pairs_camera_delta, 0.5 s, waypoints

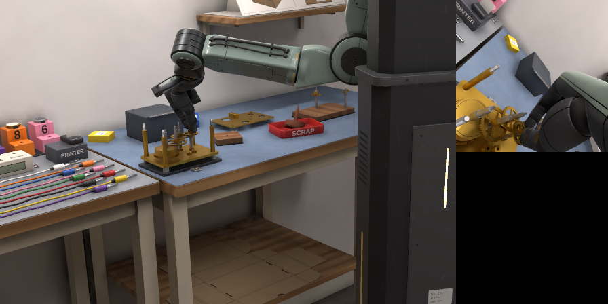R -92 -68 1690, 28 80 53, -48 -36 80, 0, tips 20 44 148, 22 67 150, 8 55 76, -14 51 67. Base. Camera 510, -4 -96 -29

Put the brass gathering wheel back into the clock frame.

position x=+0 y=+0 z=+0 grip=+6 thumb thumb_x=+0 thumb_y=-6 thumb_z=+0 index index_x=-2 index_y=+7 index_z=+0 middle middle_x=+0 middle_y=-2 middle_z=+3 ring ring_x=+0 ring_y=-1 ring_z=+4 | base forward=+0 left=+0 turn_left=+0.0
